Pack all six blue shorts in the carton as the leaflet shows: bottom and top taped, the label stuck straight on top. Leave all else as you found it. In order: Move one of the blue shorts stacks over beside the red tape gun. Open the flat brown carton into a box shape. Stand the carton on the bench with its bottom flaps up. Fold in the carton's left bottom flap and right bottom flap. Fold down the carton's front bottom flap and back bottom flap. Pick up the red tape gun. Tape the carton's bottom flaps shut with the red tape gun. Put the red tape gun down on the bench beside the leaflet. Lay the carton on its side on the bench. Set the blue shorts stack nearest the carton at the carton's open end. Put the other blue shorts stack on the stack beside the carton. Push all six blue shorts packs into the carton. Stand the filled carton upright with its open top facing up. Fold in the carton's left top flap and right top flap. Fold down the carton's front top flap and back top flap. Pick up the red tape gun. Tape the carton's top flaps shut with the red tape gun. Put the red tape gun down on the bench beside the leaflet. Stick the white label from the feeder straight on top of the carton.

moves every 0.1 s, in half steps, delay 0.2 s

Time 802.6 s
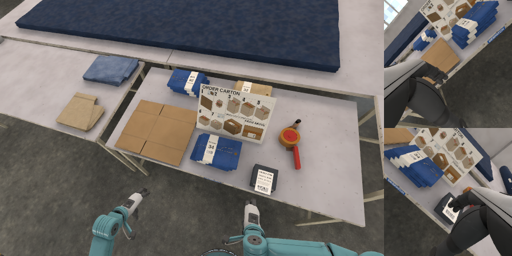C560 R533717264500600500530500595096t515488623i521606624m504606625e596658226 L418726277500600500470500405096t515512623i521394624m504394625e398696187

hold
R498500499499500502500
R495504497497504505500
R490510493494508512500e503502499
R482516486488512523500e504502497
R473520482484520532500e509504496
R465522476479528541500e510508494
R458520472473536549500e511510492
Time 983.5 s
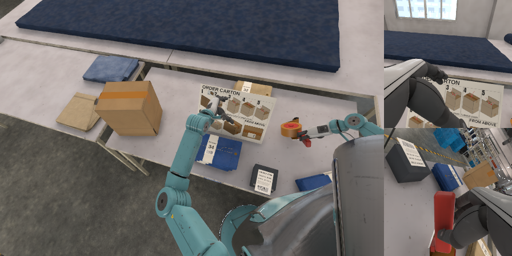C560 R620733355489598517401489498016t513534623i523565626m503565626e676667289 L521677369569571517517508402096t515512623i521394624m504394625e467664270

R497566467486496493500
R497562471488498494500
R496558478489498495500
R497552483491500495500
R497546487494500495500
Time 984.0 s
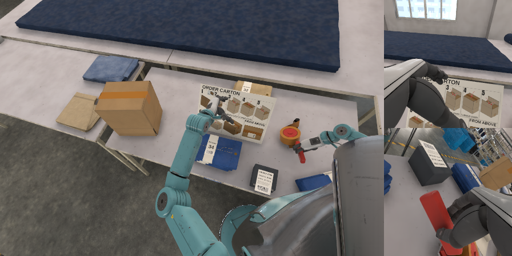C560 R619750345495600506400495495016t516534623i521565626m504564625e672673289 L521677369569571518517508402096t515512623i521394624m504394625e467664270

R497542492496500496500
R498536495495500497500
R500528496495500497500t504532485i499476490m501490496
R501520498
R500512500
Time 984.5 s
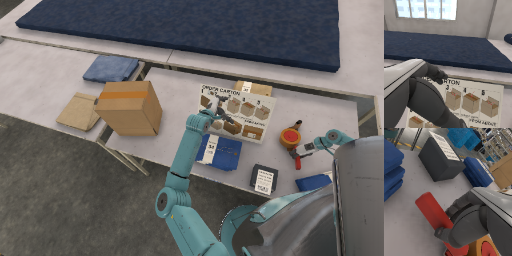C560 R618763342499600501400499494015t519533624i520565626m504562624e666679291 L521677369569571518517508402096t515512623i521394624m504394625e467664270

R500506500498502499500
hold
Rt501533485m500493497
hold
Rt500525490i501483494m500495498
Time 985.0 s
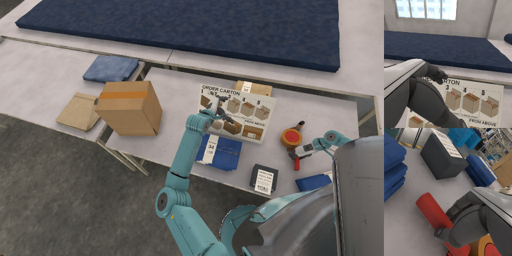C560 R618764342500600500400500495015t519533624i518564625m504561624e665680291 L521677369569571518517508402096t515512623i521394624m504394625e467664270

Rt500509498i501494499m500498500
Rt500499500i500501500m500501500
Ri500501500m501502500
Rt500499499i499502500m501502500
Rt500499499i500502499m500503500
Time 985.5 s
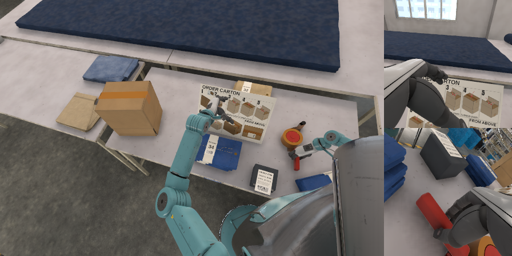C560 R618764342500600500400500495018t520530624i518566626m504562624e665680291 L521677369569571518517508402096t515512623i521394624m504394625e467664270

Rt499494500i500505500m500506501
Rt497487500i501510500m500512501
Rt497487500i502510500m500512501
Rt497492501i502506500
Rt498497500i502502500
hold
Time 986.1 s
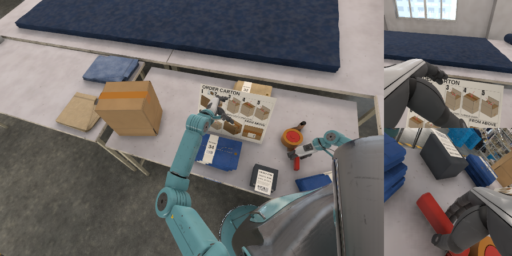C560 R618764342500600500400500495040t518519624i519575626m504574625e665680291 L521677369569571518517508402096t515512623i521394624m504394625e467664270

Rt499500500
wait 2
R500494500
R500488500
R500476500
R500466500
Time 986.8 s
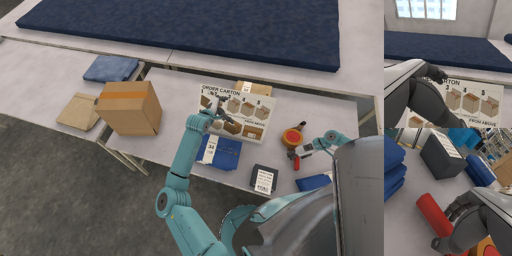C560 R618763342500600500400500495046t515516624i521577626m504577625e665679291 L521677369569571518517508402096t515512623i521394624m504394625e467664270

R500462500
R500462500
R500472500
R500482500
hold
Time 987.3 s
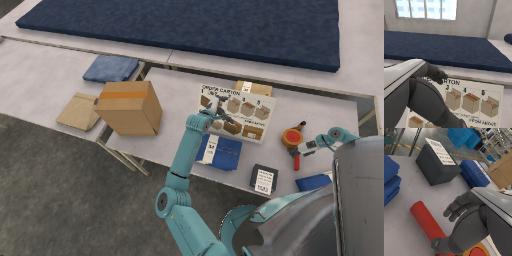C560 R618754342500600500400500495046t515516624i521577626m504577625e670674290 L521677369569571518517508402096t515512623i521394624m504394625e467664270

R500498500
hold
hold
R500486500t500495500i500505500m500506500 L500486500t500495501i500510501m500506500
R500468500t500491500i500509500m500509500 L500468500t500489501i500515501m500512500
R500438500e533460506 L500438500t500488501i500514501m500512500
